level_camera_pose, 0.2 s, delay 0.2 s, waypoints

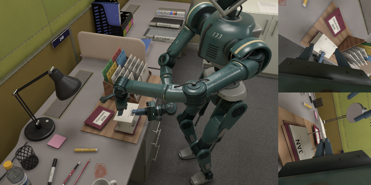R -45 940 875, -100 7 -5, -7 -100 3, 5. L -117 818 804, -16 94 30, -22 -33 92, 70. Base. Camera 1047, -1 67 74, 100 2 0
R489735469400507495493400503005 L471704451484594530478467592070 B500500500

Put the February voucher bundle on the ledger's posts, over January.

R489736469400507495493400503000
